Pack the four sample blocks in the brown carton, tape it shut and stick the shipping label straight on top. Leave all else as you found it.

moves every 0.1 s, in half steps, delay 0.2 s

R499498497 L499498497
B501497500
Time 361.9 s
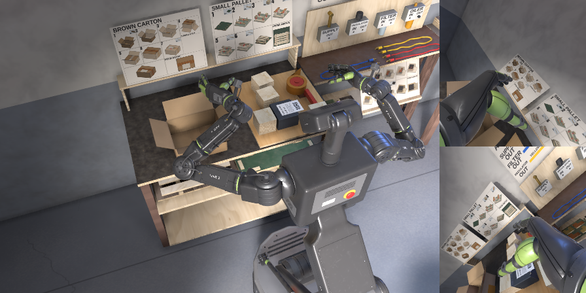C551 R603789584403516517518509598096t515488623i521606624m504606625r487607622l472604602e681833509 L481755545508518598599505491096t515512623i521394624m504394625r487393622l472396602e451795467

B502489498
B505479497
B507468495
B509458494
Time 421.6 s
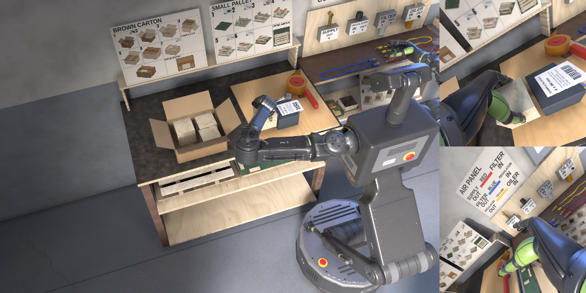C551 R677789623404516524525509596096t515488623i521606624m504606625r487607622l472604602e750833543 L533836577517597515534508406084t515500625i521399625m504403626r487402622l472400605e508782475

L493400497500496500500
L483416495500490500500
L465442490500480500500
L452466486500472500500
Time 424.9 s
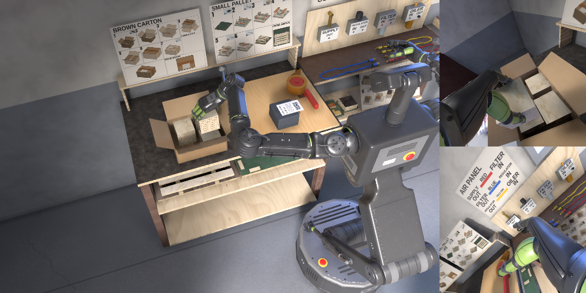C551 R677789623404516524526509596096t515488623i521606624m504606625r487607622l472604602e750833543 L464811553485598517594508534084t515500625i521399626m504403626r487403622l472400605e509775478

L503494499
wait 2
L461502485501502503500
L421510471503502503500
L402516460505502504500
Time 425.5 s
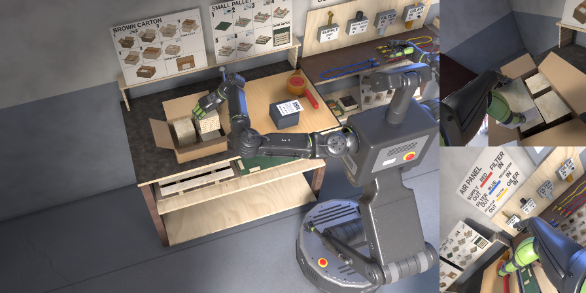C551 R677789623404516524526509596096t515488623i521606624m504606625r487607622l472604602e750833543 L464811553485597517594509533084t515500625i521399626m504403626r487403622l472400605e509775478

L406516464505502504500
L436526471509502504500i499521503
L468536482513502505500
L491538490
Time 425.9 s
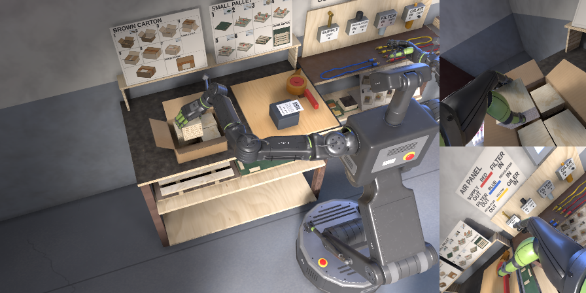C551 R677789623404516524526509596096t515488623i521606624m504606625r487607622l472604602e750833543 L444815546484597520594509532084t515500625i521399626m504403626r487403622l472400605e508778475

L500530496
L503518497
L504510495498500499500
L504510495
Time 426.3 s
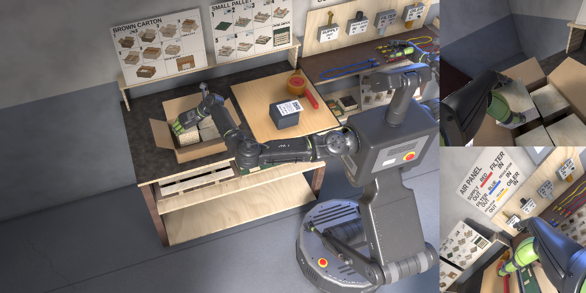C551 R677789623404516524526509596096t515488623i521606624m504606625r487607622l472604602e750833543 L442824544482595525594510532084t515500625i521399626m503403626r487403622l472400605e509782471

L504512495496500500500
L503518499494500499500
L501526503494500498500
L501534503
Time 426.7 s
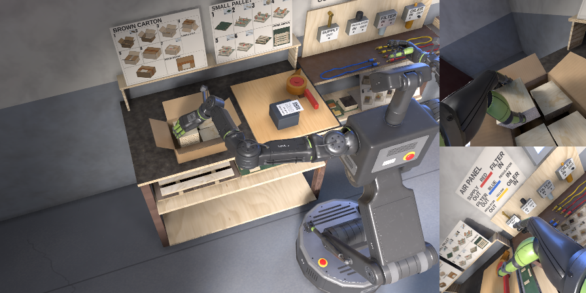C551 R677789623404516524526509596096t515488623i521606624m504606625r487607622l472604602e750833543 L442827543482596523594510531084t516500625i521399626m503403626r487403622l472400605e509782471

L502534501498500499500
L502518501
L503502499
hold
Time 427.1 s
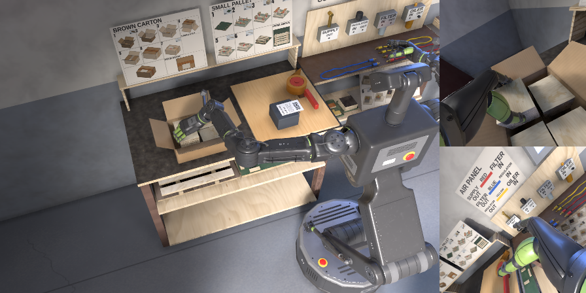C551 R677789623404516524526509596096t515488623i521606624m504606625r487607622l472604602e750833543 L442835544483597520595510531084t516500625i521399626m503403626r487403622l472400605e508783473

Lt502448491i499520504m502513500r501505500
hold
hold
L502518501
L502540501
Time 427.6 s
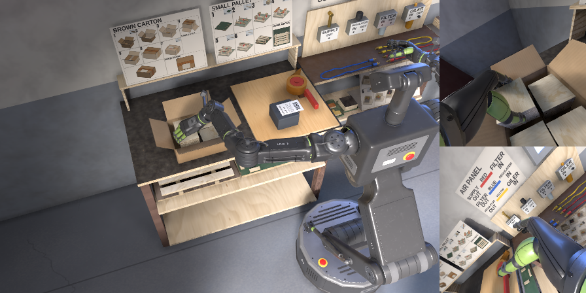C551 R677789623404516524526509596096t515488623i521606624m504606625r487607622l472604602e750833543 L442835544483596520594510531084t516500625i521399626m504403626r487403622l472400605e508783473

L504548502
L502540501
L502528501
L502518501
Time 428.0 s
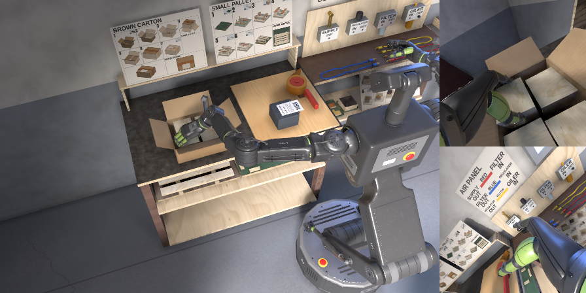C551 R677789623404516524526509596096t515488623i521606624m504606625r487607622l472604602e750833543 L442844544483597520595510531084t515500625i521399626m504403626r487402622l472400605e508784475

L503508499
L503502497
hold
hold
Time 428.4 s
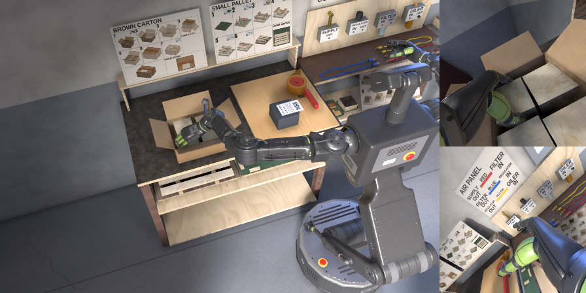C551 R677789623404516524526509596096t515488623i521606624m504606625r487607622l472604602e750833543 L441848545483597520595510531084t515500625i521399626m504402626r488402622l474399604e508784477

Lt501461497i499514503m501510500
L502494496t500487501i500505501m500503500r500502500l499500500
L501480498t500501500i500499500m500499500r500499500l500499500
L501464498t500501500i500498499m500497500r500497500l500498499
L503446499m500498500
L502434501i500498499l500501501
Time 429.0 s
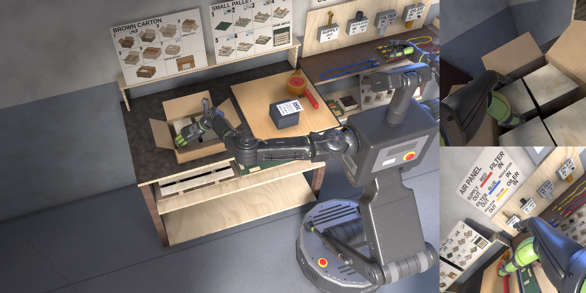C551 R677789623404516524526509596096t515488623i521606624m504606625r487607622l472604602e750833543 L441846544483597520595510531086t514502625i521400626m504401626r488401622l474399604e508784476

L502420501t500504500i500499500r500499500
L500408500t500505500m500499500r500499500l499501501
L501402498
L503400499l499500500
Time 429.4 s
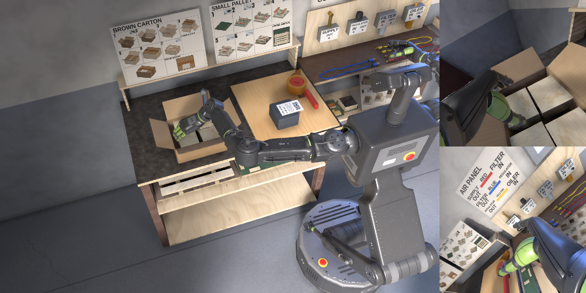C551 R677789623404516524525509596096t515488623i521606624m504606625r487607622l472604602e750833543 L441834544483596520594510531087t514503625i521402626m504400626r488399622l474400604e508783474

L503400499
L500406500499500502500e501474513
L500440500l499498499e502476510
Le500492504
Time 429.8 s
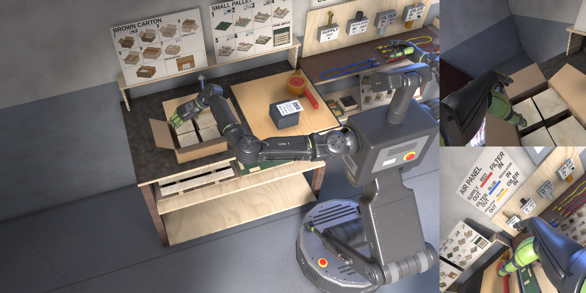C551 R677789623404516524526509596096t515488623i521606624m504606625r487607622l472604602e750833543 L442810544484597521595509531093t514507625i521400626m504399626r488399622l473401605e508779475

hold
L502500501
hold
hold
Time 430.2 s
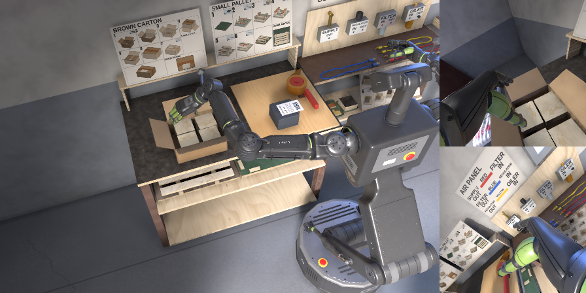C551 R677789623404516524526509596096t515488623i521606624m504606625r487607622l472604602e750833543 L441806544483597520594510531093t514507625i521400626m504399626r488399622l473401605e508777476

B500504501
B501510503
B501517506
B502524509
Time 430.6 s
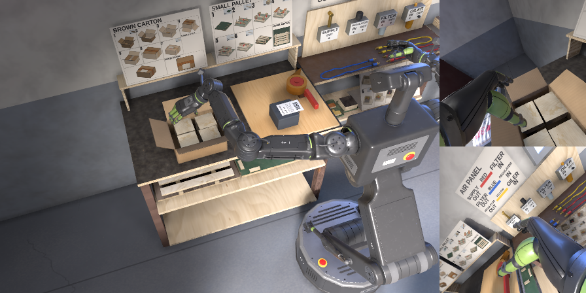C551 R677789623404516524525509596096t515488623i521606624m504606625r487607622l472604602e749833543 L441805544483596520594510531093t514507625i521400626m504399626r488399622l472401605e508777475

B502530512
B502536514
B502543515
B503548517
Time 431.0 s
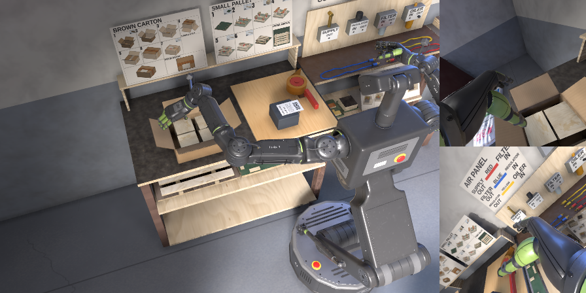C551 R662789621404516521522509597096t515488623i521606624m504606625r487607622l472604602e739833543 L428806535482596519593510534093t514507625i521400626m504399626r488399622l472401605e499777470

B503552519
B503556521
B504560522
B504563523
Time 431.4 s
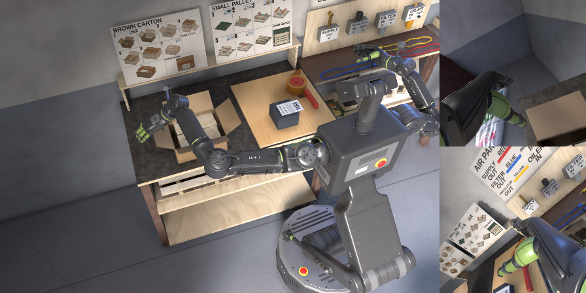C551 R634789616403516516517509598096t515488623i521606624m504606625r487607622l472604602e716833543 L406806518481596519591510539093t514507625i521400626m504399626r488399622l472401605e481777457

B503565524
B503567525
B504567525
B504567524
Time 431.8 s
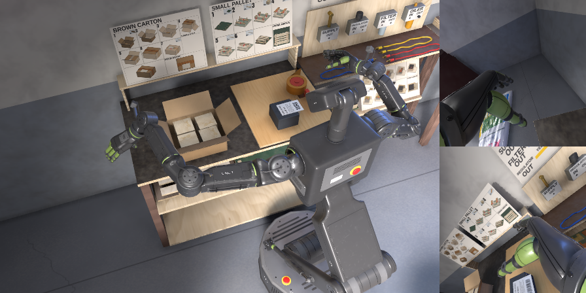C551 R598789608402516509510509599096t515488623i521606624m504606625r487607622l472604602e686833540 L377806494480596517588510546093t514507625i521400626m504399626r488399622l472401605e457777439

B503566524
B503564524
B503562523
B503559521
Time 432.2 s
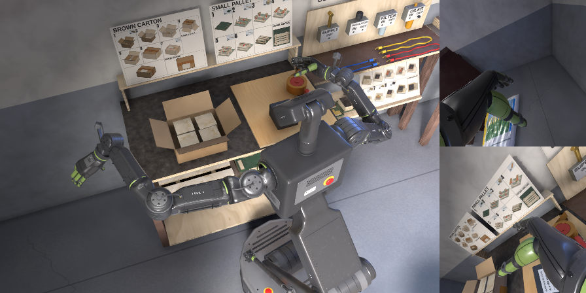C551 R562789596401516501503509600096t515488623i521606624m504606625r487607622l472604602e655833535 L350806466479597516585510552093t514507625i521400626m504399626r488399622l472401605e434777417

B503555520
B503551519
B503545517
B503540515
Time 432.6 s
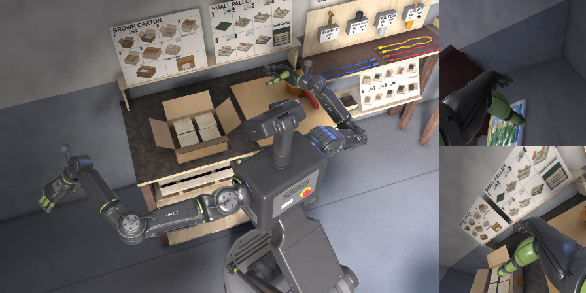C551 R531789584401516495497509600096t515488623i521606624m504606625r487607622l472604602e627833529 L328806441478597514581510557093t514507625i521400626m504399626r488399622l472401605e414777397

B502534512
B502528510
B502521508
B501514505
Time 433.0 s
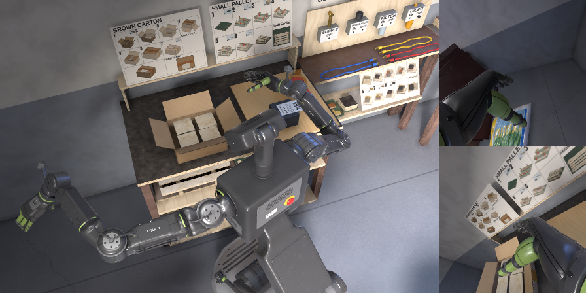C551 R511789575402516491492509599096t515488623i521606624m504606625r487607622l472604602e608833524 L314806423478596514579510561093t514507625i521400626m504399626r488399622l472401605e401777382

B500507502
hold
hold
hold
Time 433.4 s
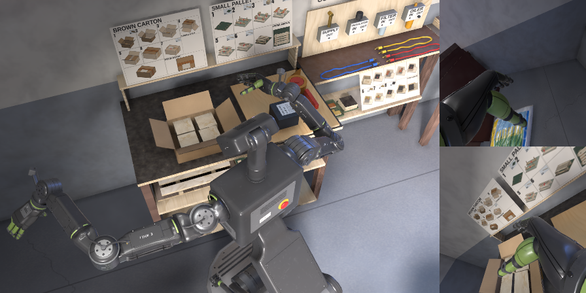C551 R505789572402516490491509599096t515488623i521606624m504606625r487607622l472604602e601833521 L310806418477596513578510562093t514507625i521400626m504399626r488399622l472401605e397777376

hold
Li500497499
Lt507497501i500496498m500499499
Lt537475500i502484493m500489499r499495499l499498499
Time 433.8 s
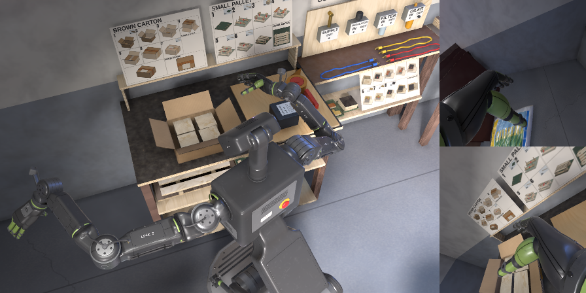C551 R505789572402516490491509599096t515488623i521606624m504606625r487607622l472604602e601833522 L310806418477596513578510562093t514507625i521400626m504399626r488399622l472401605e397777376

Lt557446486i504467481m500478497r498488497l497496498
Lt548422466i505465477m500457483r496468486l493488492
L502496501t509418453i504474479m500461479r496468483l491483487
Lt483441464i502487488r497478485l491483485
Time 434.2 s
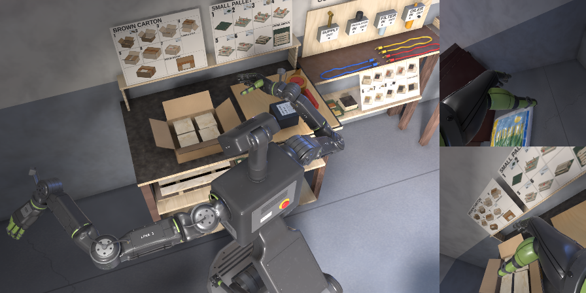C551 R505789572402516490491509599096t515488623i521606624m504606625r487607622l472604602e601833522 L310806418477596513578510562076t565470618i524378616m504381624r486389620l471398604e397777376

Lt484472481i501493493m500491491r499490491l494487488
Lt490490493i501495495r499493493l497493493
Lt494496499l499497496
L502498501i500500499r500497497l499498497
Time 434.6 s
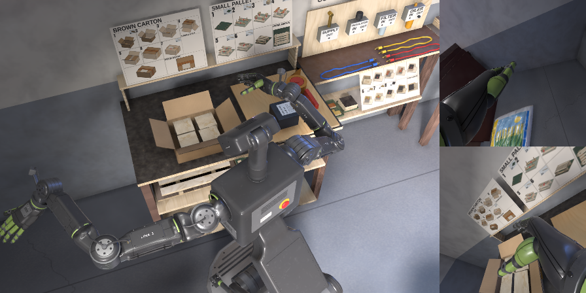C551 R505789572402516490491509599096t515488623i521606624m504606625r487607622l472604602e601833522 L310806418477596513578510562030t562400576i526361603m504348604r483360603l462382591e397777376

L503500503503500499500t497499500i500500499l499497497
L504502510505502498500i500500499l499497497
L506504516510502498500i500496495l500498497
L508508523512502497500l500498498
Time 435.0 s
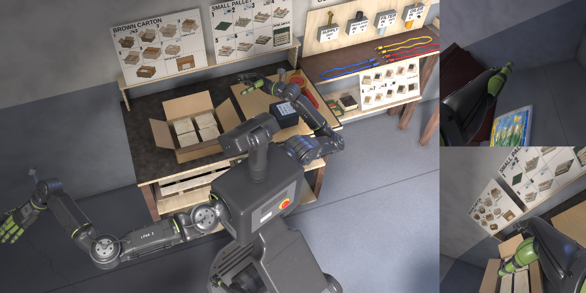C551 R505789572402516490491509599096t515488623i521606624m504606625r487607622l472604602e601833522 L310806418478596514578509562027t555396575i526361602m504347602r482355598l460378586e397777376

L510510528516502494500l500499498
L513512536520504493500
L517512542524504490500
L519512547526504489500
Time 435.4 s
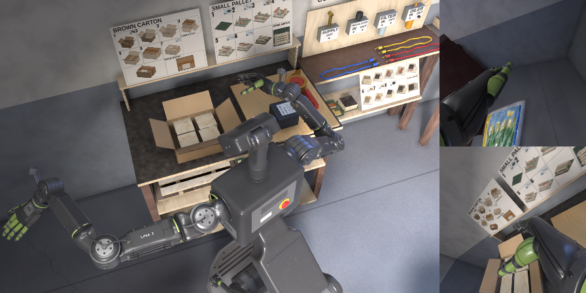C551 R505789572402516490491509599096t515488623i521606624m504606625r487607622l472604602e601833522 L312808424481595525579500561028t556396575i526360601m504347602r483355598l460378586e397777376

L521512552531504487500l499498498
L525512559535502484500
L528508562538502483500l499498497
L533504566540502482500l500498498
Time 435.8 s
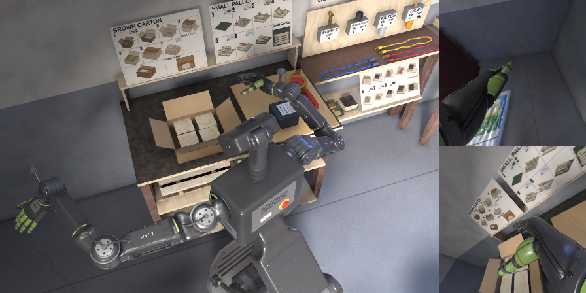C551 R505789572402516490491509599096t515488623i521606624m504606625r487607622l472604602e601833522 L316811436490589545580480557028t556396575i526360601m504347602r483355598l460378586e396778376

L536498570544500479500l500500499
L537494572548498475500l500501501
L538486573551496472500
L541480572553494468500
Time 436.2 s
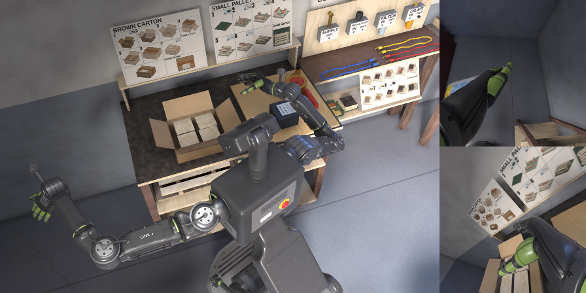C551 R505789572402516490491509599096t515488623i521606624m504606625r487607622l472604602e601833522 L324812452502571570575453546028t556396575i526360601m504347602r483355598l460377585e396779377

L542472570552492464500
L539464567553490462500
L536456563555488458500
L532452557555486452500e503498499
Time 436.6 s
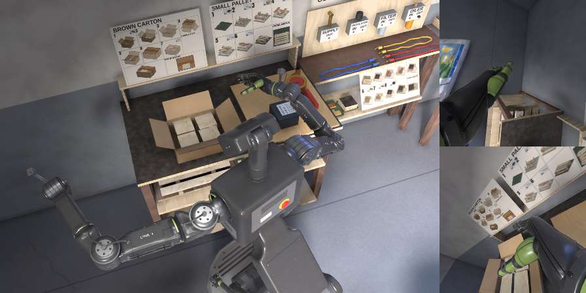C551 R505789572402516490491509599096t515488623i521606624m504606625r487607622l472604602e601833522 L332806468511538592557422525028t556396575i526360601m504347602r483355598l460377585e396781377

L526446550557484448500e501500498
L521440544556482446500
L514442534554482440500
L504440526553482436500
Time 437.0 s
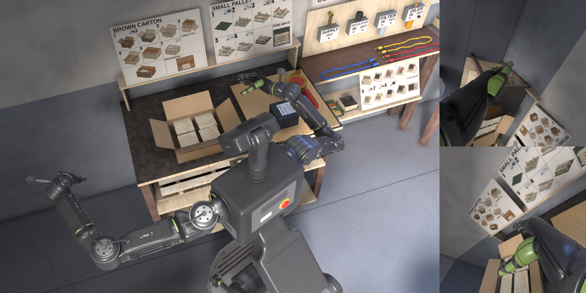C551 R505789572402516490491509599096t515488623i521606624m504606625r487607622l472604602e601833522 L338796480506499600528404497028t556396575i526360601m504347602r483355598l460377585e396781377

L493442517553480431500
L485448509550480428500
L477456503549480425500
L471466496548480423500
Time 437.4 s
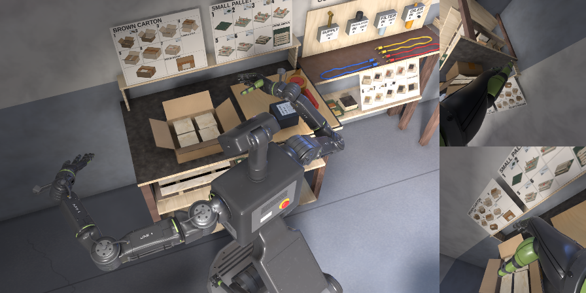C551 R505789572402516490491509599096t515488623i521606624m504606625r487607622l472604602e601833521 L337781486477460589480413455028t556396575i526360601m504347602r483355598l460377585e395783378

L465478491544480421500
L461488485543480419500
Re500500500 L461502485542482416500e501502498
L461516484539482412500
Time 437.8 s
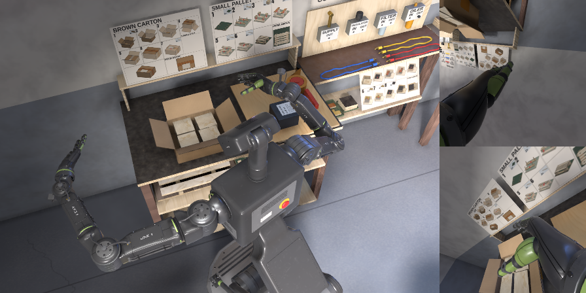C551 R505789572402516490491509599096t515488623i521606624m504606625r487607622l472604602e601833521 L328774484438458567450456426028t556396575i526360601m504347602r483355598l460377585e395785378

L463524484537482414500
L462534486534482415500
L459540494529478421500
L456546505517472429500
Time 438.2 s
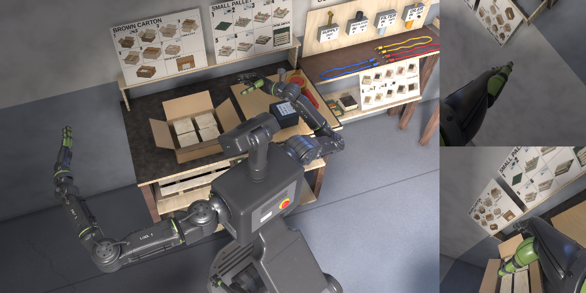C551 R505789572402516490491509599096t515488623i521606624m504606625r487607622l472604602e601833521 L318780480412492548452514414028t556396575i526360601m504347602r483355598l460377585e395786378

Re500500500 L460552518503470438500e483508545
L473552528490474448500e483514556
L491562535478484454500e482514562
L509562541475494457500e487516562
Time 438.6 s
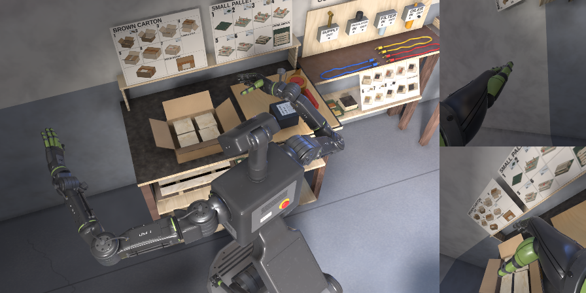C551 R505789572402516490491509599096t515488623i521606624m504606625r487607622l472604602e601833521 L309792481411534529485539409028t556396575i526360601m504347602r483355598l460377585e393788384

L529566543475502457500e490516559
R503498499 L548564545476510455500e494516556
L564560545476518455500e496514555
L576558546478524456500e498516556
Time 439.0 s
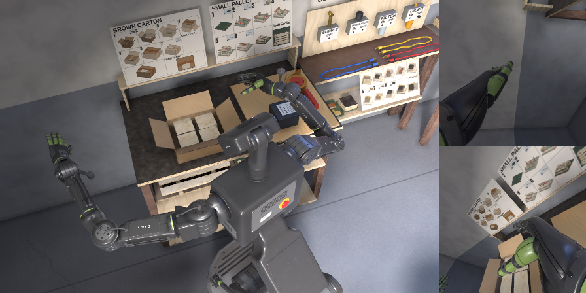C551 R505789572402516490491509599096t515488623i521606624m504606625r487607622l472604602e601833521 L313808490427566517499524403028t556396575i526360601m504347602r483355598l460377585e390791397

L586548543481530457500e500514552
L592540539485534459500e501514548
L596530534488536462500e502516546
L595520532492538464500e506518546
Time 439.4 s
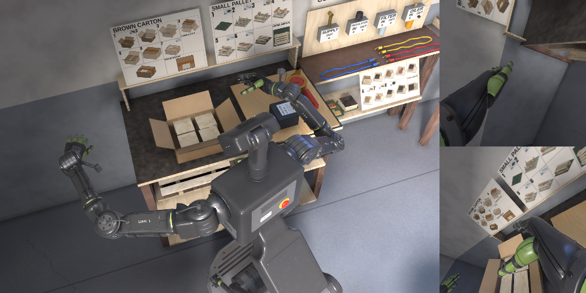C551 R505789572402516490491509599096t515488623i521606624m504606625r487607622l472604602e601833521 L331821500456588516486511402028t556396575i526360601m504347602r483355598l460377585e390794409

L593514527494540467500
L589508521498540469500
L581502515499538471500
L574496510502536475500
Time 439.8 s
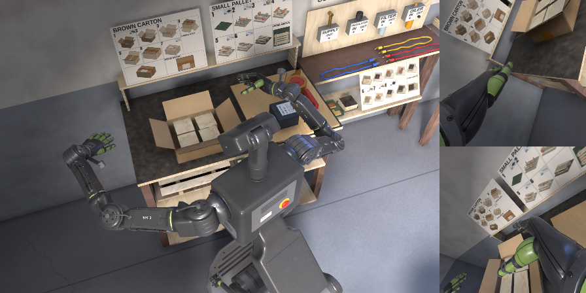C551 R505789572402516490491509599096t515488623i521606624m504606625r487607622l472604602e601833521 L352826506485597519461512409028t556396575i526360601m504347602r483355598l460377585e391798418

L567492507503532477500
L559492504504530480500
L551492502505526483500
L541492500504522484500
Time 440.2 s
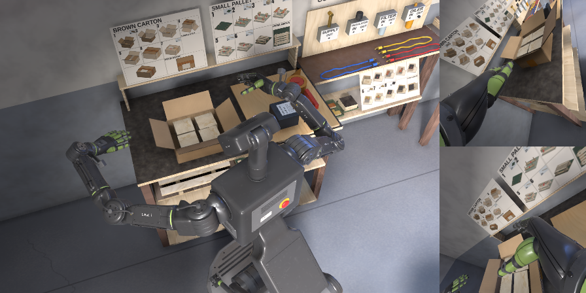C551 R505789572402516490491509599096t515488623i521606624m504606625r487607622l472604602e601833521 L369826509508597522442523422028t556396575i526360601m504347602r483355598l460377585e392800424

L534492497505518487500
L527490498504516491500
L519494497502512494500
L512494498502506496500
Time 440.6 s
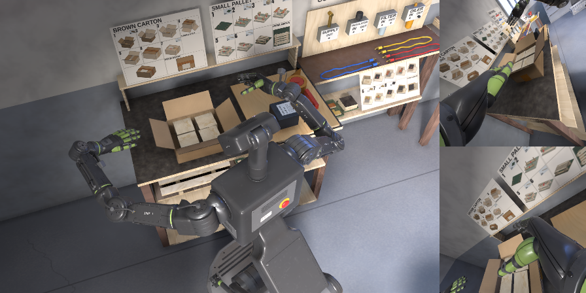C551 R505789572402516490491509599096t515488623i521606624m504606625r487607622l472604602e601833521 L378824509522595524433532433028t556396575i526360601m504347602r483355598l460377585e393802428

hold
hold
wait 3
L500500496
hold
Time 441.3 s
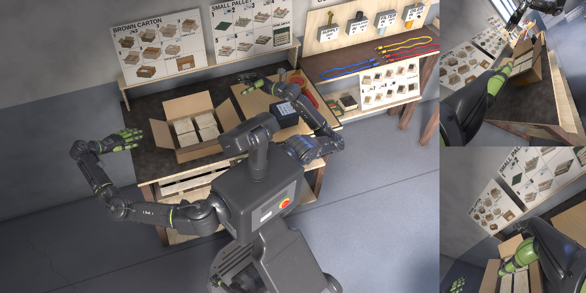C551 R505789572402516490491509599096t515488623i521606624m504606625r487607622l472604602e601833521 L380824509525594523431534436028t556396575i526360601m504347602r483355598l460377585e393802429

hold
hold
R503520508504502486500t500509501i500491501m500491500r500491500l500493504 L500528500
R506540518507504473500t500511501i500488501m500488500r500488500l500491505 L501560503
R506550522508504466500t500514501i500487500m500488500r500488500l501491504 L506574507
